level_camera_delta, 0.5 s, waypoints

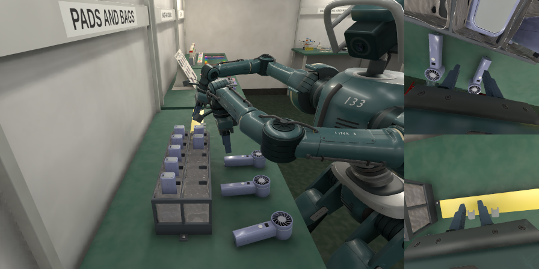R -42 421 1025, -34 94 -3, -8 0 100, 28. L 80 426 757, 14 99 1, -7 0 100, 52. Base. Camera 1351, -1 45 89, 100 2 0

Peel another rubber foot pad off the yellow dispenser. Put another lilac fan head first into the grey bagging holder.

R500500500 L501500500 B494483448
